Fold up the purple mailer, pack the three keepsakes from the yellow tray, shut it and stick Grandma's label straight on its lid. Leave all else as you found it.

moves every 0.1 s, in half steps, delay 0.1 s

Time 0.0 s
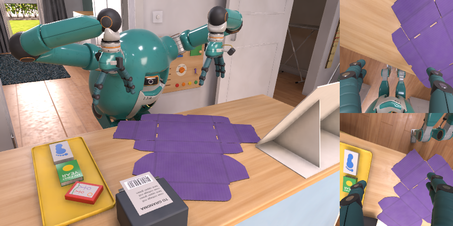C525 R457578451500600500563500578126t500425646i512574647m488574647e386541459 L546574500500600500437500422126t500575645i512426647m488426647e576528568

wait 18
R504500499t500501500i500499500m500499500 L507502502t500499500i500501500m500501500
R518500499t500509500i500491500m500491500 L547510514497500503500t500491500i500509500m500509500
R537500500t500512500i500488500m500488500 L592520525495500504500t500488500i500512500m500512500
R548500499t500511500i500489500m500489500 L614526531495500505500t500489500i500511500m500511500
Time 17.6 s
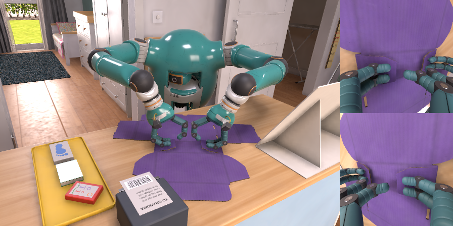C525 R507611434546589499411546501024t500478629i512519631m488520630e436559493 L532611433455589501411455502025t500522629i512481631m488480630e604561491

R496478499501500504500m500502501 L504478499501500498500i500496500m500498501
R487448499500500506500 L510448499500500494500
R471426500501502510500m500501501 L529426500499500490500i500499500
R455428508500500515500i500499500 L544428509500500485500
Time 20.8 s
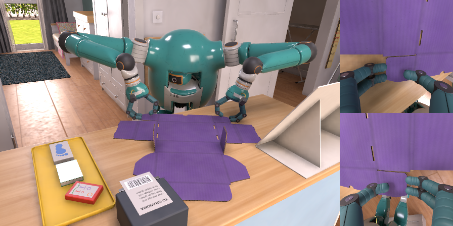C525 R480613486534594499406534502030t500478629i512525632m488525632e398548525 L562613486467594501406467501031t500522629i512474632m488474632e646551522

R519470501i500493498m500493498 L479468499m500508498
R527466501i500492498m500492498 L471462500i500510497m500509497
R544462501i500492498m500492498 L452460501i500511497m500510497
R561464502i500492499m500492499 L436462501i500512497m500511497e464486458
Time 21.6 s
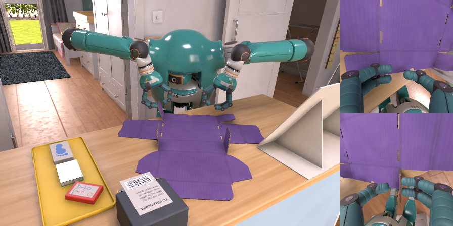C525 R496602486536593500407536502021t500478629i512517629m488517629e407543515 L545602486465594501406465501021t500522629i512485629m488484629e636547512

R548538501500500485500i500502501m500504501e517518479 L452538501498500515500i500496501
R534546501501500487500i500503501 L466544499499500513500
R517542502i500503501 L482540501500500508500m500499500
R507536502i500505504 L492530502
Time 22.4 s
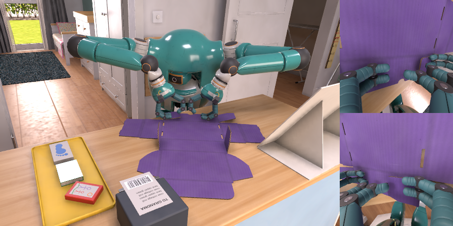C525 R509612486545589500411545502025t500477629i512519630m488520630e413549508 L533612487455589501411455502026t500522629i512480630m488480630e631554506

R471426502501500510500 L529428500499500488500
R451430497500500515500i500501500 L548432495500500485500e513452524
R432458477500500515500 L568458477500500485500e522470529
R416488457500500515500 L583486456500500485500e526492528
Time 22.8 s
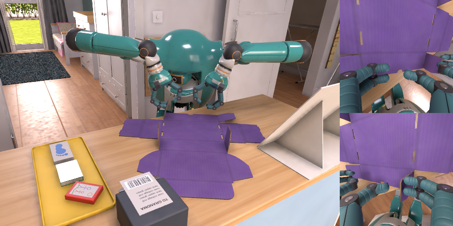C525 R502598486538592499408538502027t500478629i512522631m488521631e411542512 L539598486462592501408462502026t500522629i512479631m488479630e633546509

R411506448500500515500i500499500 L590506449500500485500e523500525
R411512446500500516500 L589512447500500485500
R414522449501500518500e489502511 L585522448499500482500
R415532448501500518500e493504506 L583532448501500479500
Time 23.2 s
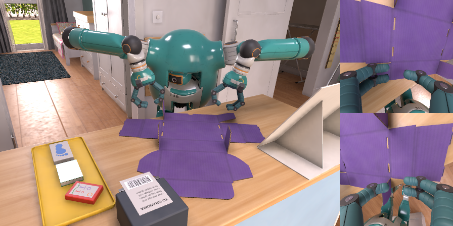C525 R483598476528596499404528502026t500478630i512521631m488521631e405543518 L558598476472596501404472502026t500522629i512479631m488479630e638546515

R417538448499500521500 L583538448501500479500
R422542449499500521500 L579540449499500480500
R432536456499500519500 L567538457499500482500
R447530467498500515500 L553530465500500485500
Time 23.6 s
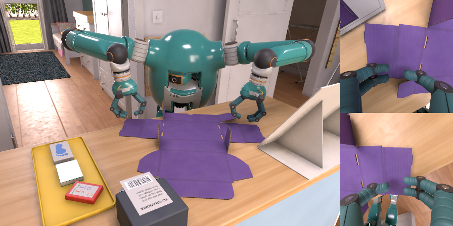C525 R465606465514599500401514502026t500478630i512521631m488521631e404545518 L576605465486599501401486502026t500522629i512479631m488479630e639548515

R470518481498500509500 L530516479
L509504494499500496500
L500500500
hold
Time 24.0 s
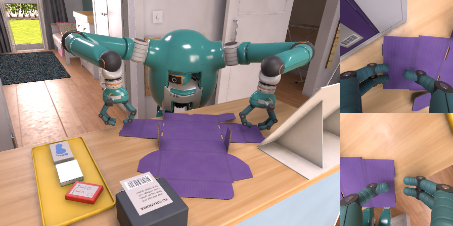C525 R457610461507600500400507502026t500478630i512521631m488521631e405546517 L584609460493600501400493502026t500522629i512479631m488479630e639550514

R504500501 L498500507499500502500
R518502505 L491494534499502511500
R536506511500502500500 L484488562501504520500
R544508515500504500500 L480486578501504525500
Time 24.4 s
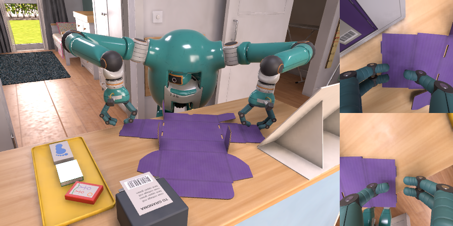C525 R458610461507600500400507502026t500478630i512521631m488521631e405546517 L583609463490599500401490502026t500522629i512479631m488479630e641549516

R544508515500504500500 L476492579501504527500
R541512512e518496483 L466502574501502527500e529490552
R538516510500502500500 L462512564503500526500
R527522507 L465524545502500522500
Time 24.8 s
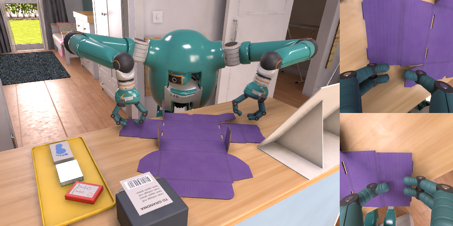C525 R468612464507600500400507504026t500478630i512521631m488521631e408546513 L577608479472596501404472505026t500522629i512479631m488479630e649548529

R513526503 L471534524501500518500
R504518501 L470524510
L466506505
L473490501501502496500
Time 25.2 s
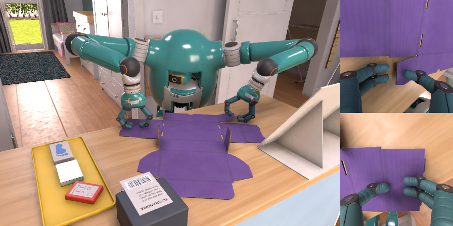C525 R471615465506600499400506505026t500478630i512521630m488521630e410547511 L570613486460591502409460505026t500522629i512479631m488479630e651549531

L483482498499500490500
L485472498500500492500
L479464499
Ri500501501 L467462501
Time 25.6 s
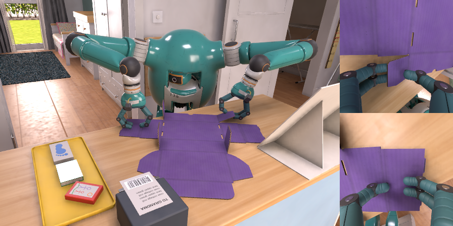C525 R471615465506600499400506505026t500478630i512521630m488521630e410547511 L565609486464593502407464505027t500522629i512479631m488479631e648549526

Rm500501502 L454464500
L442474501
Ri500501502 L432488502e460492451
L430508502500500506500i500501499
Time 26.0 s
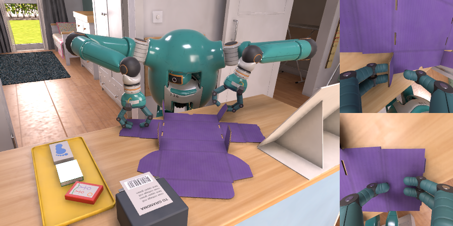C525 R472615465506600499400506505026t500478630i512521630m488521630e410547511 L556602487464593502407464505027t500522629i512478631m488479631e643548520

R500508500 L436526501500500515500
L451542501500500515500
Rm500501502 L467546501501500512500
L482540501
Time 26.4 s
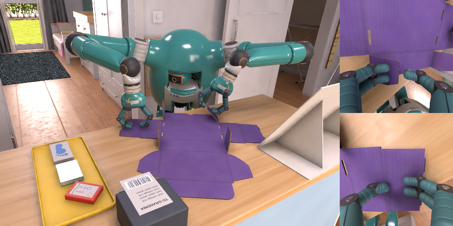C525 R472615465506600499400506505026t500478630i512521630m488521630e410547511 L542606487458591502410458505026t500522629i512479630m488479630e637550512

L494532500
L498516501
L500502500i500499501
L502476499499500498500
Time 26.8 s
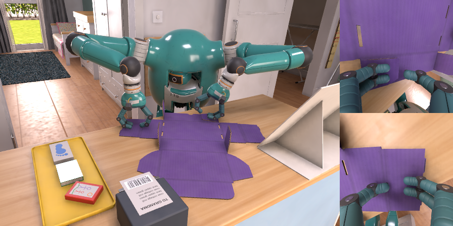C525 R472615465506600499400506505026t500478630i512521631m488521631e410547511 L540611488456590502411456505025t500522629i512480629m488480630e636553511

R500506500 L510444499501500496500m500498501
R496494501 L529428498500500492500i500499501m500499501e505458517
R492480500 L548432493498500486500
R485470500 L568458475500500485500
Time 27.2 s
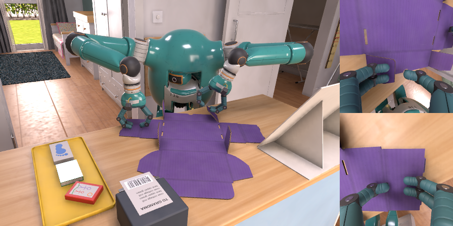C525 R471615465506600500400506505027t500478630i512522631m488522631e410547511 L543602487459591502409459505027t500522629i512479631m488479631e637548512

R479472499i500499499m500499499 L581486455500500485500
R473484499 L589506445500500485500
R467492501 L589512445500500484500
R469498502 L585522446499500482500e506498509
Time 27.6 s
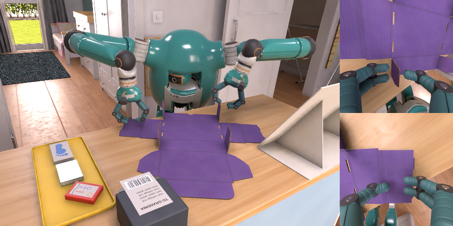C525 R467610465507600499400507505027t500478630i512522631m488522631e408546514 L559597479469595502405469505027t500522629i512479631m488478631e641546518

R475500501 L580532445499500482500
R485502500 L580538443499500480500
L577542448498500478500
L566536455499500482500
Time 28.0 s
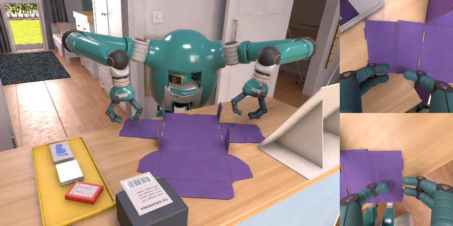C525 R462609465507600500400507505026t500478630i512521631m488521631e405546517 L578603467482598501402482505027t500522629i512479631m488478631e642547518

L552528463498500486500
L530516479497500490500
L509506494
hold
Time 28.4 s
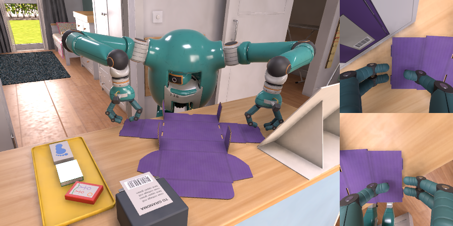C525 R462610465507600500400507505026t500478630i512521631m488521631e405546517 L589609459493600501400493505027t500522629i512479631m488478631e641549517

L500500500500500500500
hold
R500502500 L500502500
R501518502 L495518504
R501534502 L491534505
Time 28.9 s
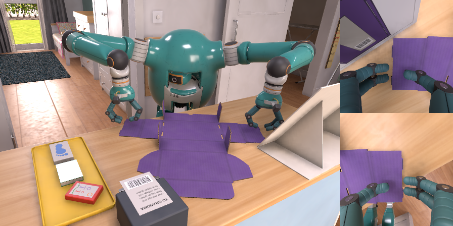C525 R462610465507600499400507505026t500478630i512521631m488521631e405546517 L589610459493600500400493505027t500522629i512479631m488478631e641549516

R501536502 L495534504
R502526499 L496526501
R508512500500500494500 L492512500500500506500
R514504498499502488500 L485506500501500512500
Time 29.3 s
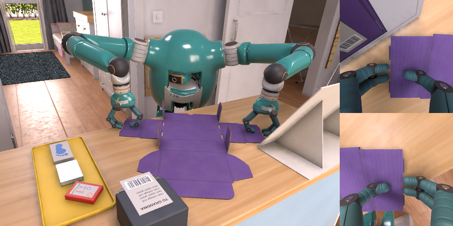C525 R462616466507600500400507505026t500478629i512521631m488521631e405548516 L588616459493600500400493505027t500522629i512479631m488478631e641552516

R514502498500502484500 L484506500502500516500
R516502500501500481500 L482504501501500520500i500501500m500501500
R516500500499498475500e486502516 L484502500501500527500i500503500m500503500
R513498501500498469500i500495499m500495499 L486500502502502531500i500506499m500506499
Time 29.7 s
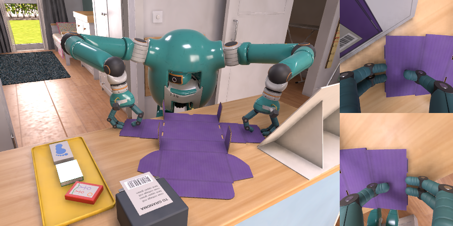C525 R464615466518598499402518506031t500478629i512526631m488526631e403549518 L586615460481598500402481504032t500522629i512474631m488474631e642552517

R510492499498498471500i500493499m500493499 L488494501502502529500i500508499
R510488499501500479500i500491498m500492498 L486490502502502522500i500509499m500509499
R514482498501500487500i500490498m500490498 L484484500i500510498m500510498
R516478500i500489497m500489497 L484478500i500512497m500512497
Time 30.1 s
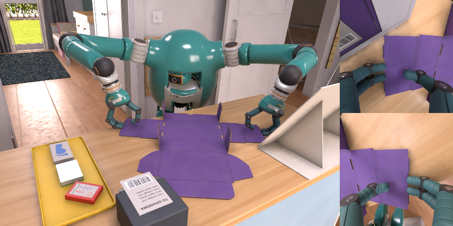C525 R464613465534594499406534506033t500478630i512528632m488528632e399549523 L586613460466594502406466504033t500522629i512472633m488472633e646553521

R521472501i500487497m500487497 L480472501i500514496m500514496e495486497
R525470501497498497500i500486496m500486496 L473470501499500504500i500515495m500515495
R534468501495500495500i500485495m500485495 L465468501495500505500i500516495m500516495
R542468501491502496500i500485495m500485495 L455470504491500505500i500516495m500516495
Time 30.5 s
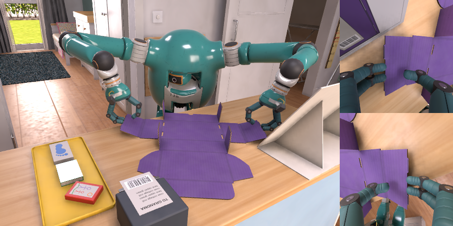C525 R466607465534594497406534505032t500478630i512527632m488527632e399548524 L585607460466594501406466504032t500522629i512474632m488474631e645551522

R552474500489504497500i500485496m500485496 L447474504489498505500i500515495m500515496
R556482501487504497500i500489498m500489499 L441484504487496506500i500511498m500511499
R561488502483506498500i500496501 L439490506485494504500i500504501m500504502
R559494503483506498500i500501502m500500504e515488486 L441494506484494502500i500498503m500498505
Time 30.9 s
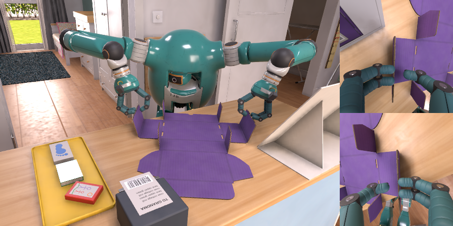C525 R475600465534593487407535505016t500478630i512511626m488510624e400545523 L576600460464593490407464505015t500522629i512490626m488491623e645549522

R531522500489504497500i500506503m500505505 L468524503490496503500i500494504m500494506
R501554498496502495500i500509503m500508506 L498556499497498505500i500491503m500491507
R487572497502500493500i500508502m500510506 L512570497500500508500i500491502m500490506
R489560499500500492500i500506501m500508504 L510560499500500508500i500494501m500492504
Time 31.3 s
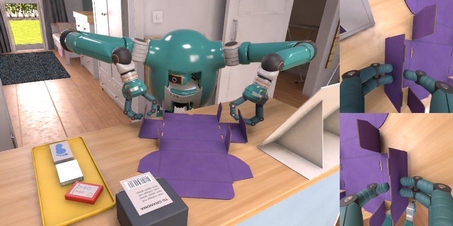C525 R480607464536591481407537505021t500478630i512517630m488515629e401546521 L571606460462591485407463505021t500522629i512483630m488485630e645550522

R502536501m500506502 L496536501500500506500m500494502
R515512500499500496500m500503501 L484512502
R516494498m500502500 L484496500
R514486498 L485488500m500500499
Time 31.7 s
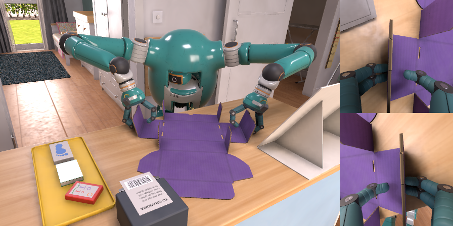C525 R480612464539590480409541505029t500478629i512523631m488524632e400549522 L571612460460590484409460505029t500522629i512477631m488476633e646553523

R515474500500500500500i500497500m500498499 L484476500m500502499
R521464501i500495500m500496498 L478464502m500504498
R533454499m500494498 L465454501i500506499m500506498e486480485
R545450498i500493499m500492497 L455450502i500507499m500508497
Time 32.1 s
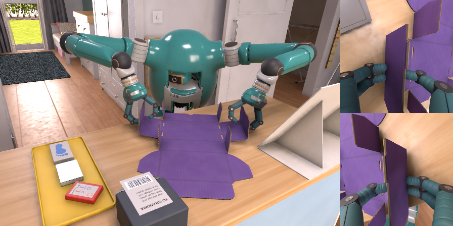C525 R482607464538590480408540505032t500478630i512526632m488528633e401548521 L568607460460590484408460504033t500522629i512474631m488472633e646552522

R555456497i500492499m500489497 L445458503i500509499m500511497
R554472500i500492499m500488497e533484470 L445474503i500508499m500512497
R537492500i500495500m500490499 L461492502m500511499
R517506502m500493500 L480506503t500499499i500500502m500500501
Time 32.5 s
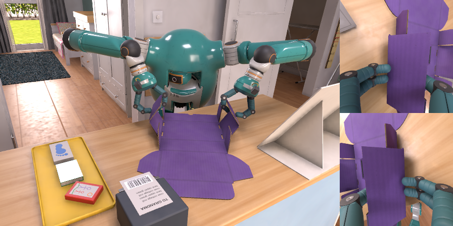C525 R491597464538590480408540504024t500478630i512517629m488519628e406544516 L560597460460590484409460505024t500522629i512483628m488480628e641548518

Ri500501502m500498503 Li500498501
Ri500503501m500501504 Lt500496499i500501500m500495504
Ri500504501m500503505 L497508503m500497504
Rm500505505 Lt500501501i500497501m500496506
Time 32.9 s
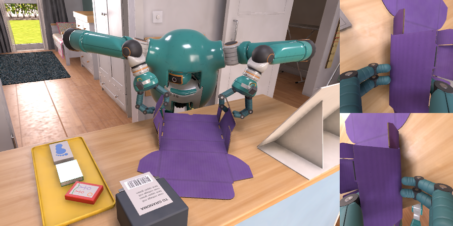C525 R492597463539590481409540505022t500478630i512518631m488514627e407544515 L559597460459590484409459505021t500520629i512482630m488482626e641548516

Rt500499500m500507506 L499508502t500504501i500494501m500493506
R486514502t500490500i500510500m500517506 L515514502t500514502i500485501m500482507
R464522504t500486501i500511500m500523506 L535522501t500512500i500488500m500479506
R453530502t500490501m500523506 L546532500t500509500i500492500m500478506
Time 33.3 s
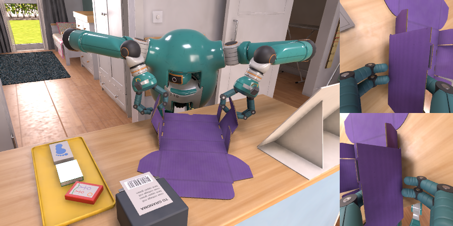C525 R489598464539590481409540505032t500473630i512525631m488520628e406544516 L561598460459590484409459505036t500527630i512473631m488476628e641548517

R452536501t500496501m500518503 L547536498m500486503
R459528501m500503499 L541528499t500501500m500501499
R468520503t500501500m500495498 L531518500m500507498
R473484507t500501499m500492498 L528484505m500509498
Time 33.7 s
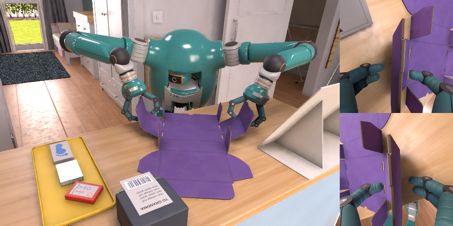C525 R480605464539590481409541505052t500466631i512531631m488539632e400547522 L570605460459590485409459505051t500533629i512468631m488461632e646550523

R470442512 L532442510
R465412518 L534412518
R464406520 L534408524
R503424512501500502500e505474505 L509430547
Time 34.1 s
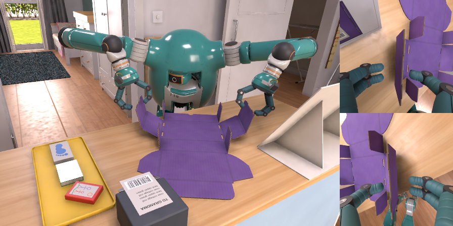C525 R473591467539590480409541505048t500467630i512531631m488532631e397544529 L577591463459590484409459505048t500533630i512468631m488468631e649547528

R556452501e531476462 L477462575502500501500e513478540
R594478495501500504500e552482434 L456486589
R608494491501500504500e564488424 L446498591
R611506490e573492424 L436514586502502501500
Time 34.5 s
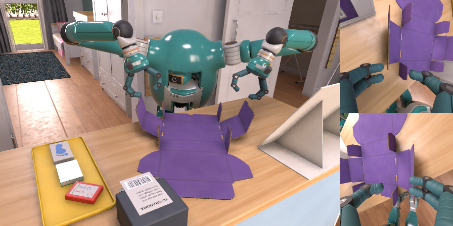C525 R486582468537591481408539505048t500467630i512532631m488532631e402539523 L572584479459590485409459505048t500533630i512468631m488468631e652543536

R609512491501500502500e579490431 L432526579505502503500
R606526492501500502500 L429534573507504502500
R602540495502498501500 L430538569508504500500
R598548496502498501500 L435536559506504500500
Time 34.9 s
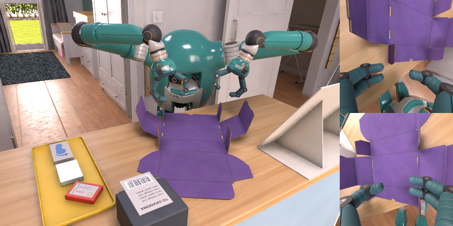C525 R509586465535592482407537505048t500467630i512532631m488532631e419537508 L558590496458590488409458505048t500533630i512468631m488468631e651542535

R596550495502500501500 L447528550504502501500
R586544497 L469518531504502501500
R572538499502498499500e563508474 L489506511
R543522499e539504485 Le501496502
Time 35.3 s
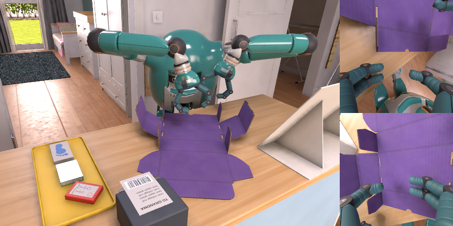C525 R529596464534593484407536505048t500467630i512531631m488532631e436541497 L548595505458590492409458505048t500533630i512468631m488468631e646543526

R516506500
L500500500
hold
R500504500t500501500i500497500m500497500 L500502500t500499500i500503500m500502500
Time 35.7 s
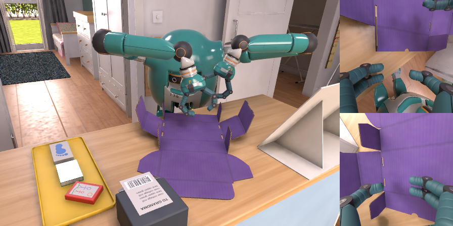C525 R532598464535593485407536505048t500467630i512531631m488532631e442542495 L548595505458590492409458505048t500533630i512468631m488468631e646543526

R501530498t500509500i500490500m500489500 L500514494t500491500i500510500m500511500
R503564495t500510500i500495500 L501530487t500498501i500502499m500502499
R501574496t500507500i500495500m500495500 L500530485t500496500i500501500m500502500
R499560498t500503500i500496500m500497500 L500522485t500496500i500505500m500505500
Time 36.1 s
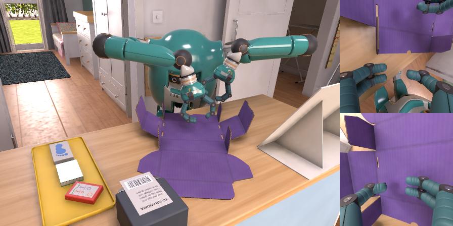C525 R533607463535593485407536505032t500475630i512525631m488523631e442545494 L548599504458590492409458505038t500528630i512473630m488473631e646544525

R500544500t500501500 L500512484i500505500m500505500
R500536500t500501500 L498504484500498500500i500505500m500505500
R502534499t500500499i500498499m500498500 L499500482i500501500m500501500
R502538501t500504497i500495497m500496499 L500498477t500496497i500505498m500505498
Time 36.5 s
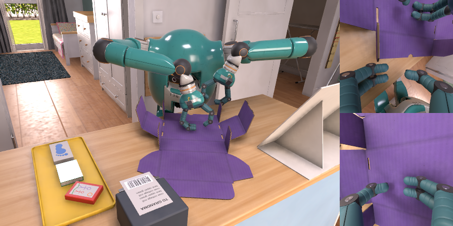C525 R532613463534593484406535505027t500477630i512522631m488520629e442550493 L548601501458590492409458504030t500524630i512478630m488478631e645546523

R504538501t500507496i500492497m500494500 L501490473t500501500i500501500m500501500
Ri500494498m500496501 L501482466t500499499i500502500m500503499
Rt500498502i500503502m500503504 L499482459t500500501i500498502m500499501
Rm500505505 L499488452i500497502e491494488
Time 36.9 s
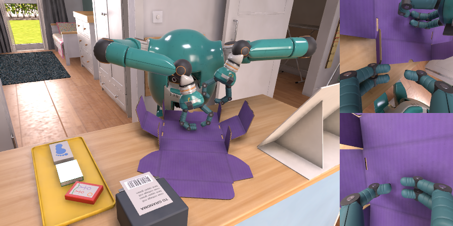C525 R531614463532594485406533505016t500483626i512515628m488516625e443550492 L548598496458590492409458504025t500523629i512481629m488480630e644546522

Rm500505506 L500494448
Ri500504501m500505507 L499502444i500494504
Rm500505508 L499508442503504503500i500492505
Ri500503501m500505508 L501512442508504506500i500489507
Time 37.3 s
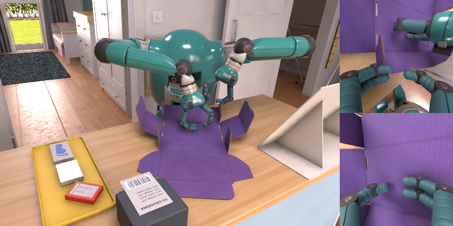C525 R532614463532594484406533504024t500478629i512520630m488519627e443550492 L547595486458590491409458504023t500522629i512486626m488479631e642545519

Rm500506508 L501516444515506508500i500487508
Ri500500501 L502522446520510511500i500485508
Ri500499500m500506507 L502524454520510511500i500484509
L502526462517510510500i500483508
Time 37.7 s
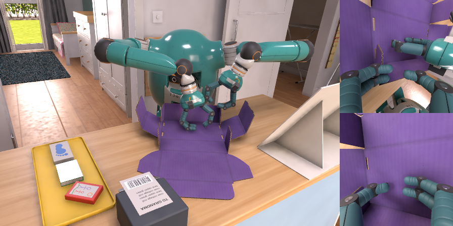C525 R532614463532594485406533504026t500478629i512522631m488519630e443550492 L547595475453588502412453505023t500522629i512485628m488480630e638549514

Rm500506507 L501526473515508508500i500483507
L501524481512504505500m500498501
Rm500507507 L500494471499496502500i500486505
L501460450485490500500m500498502e491478496
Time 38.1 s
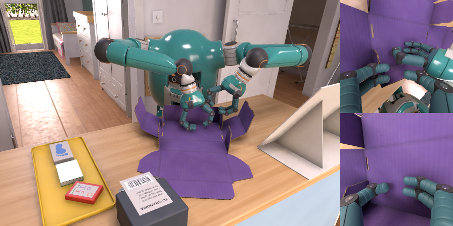C525 R532614463532594485406532504025t500478629i512521631m488519630e443549492 L547596470451586510414450505027t500522629i512477632m488480630e635552509

L498456418483490498500i500495501e472476481
Rm500508507 L496482393489494497500i500507497e453490463
L494502379493496496500i500510495m500500499
L495506377493496496500i500509496m500501499
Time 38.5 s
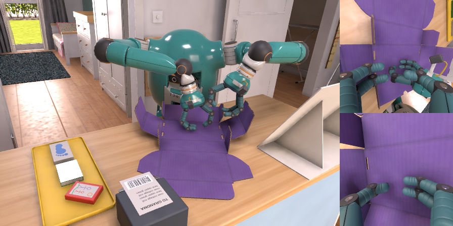C525 R532613463532594485406533504025t500478629i512521631m488519631e443550492 L546590451452588499412452505031t500522629i512471634m488478631e628549505

L494508379491494496500i500505498
Rm500509507 L494512379488494495500
L493518392488494493500
L493522413488494493500
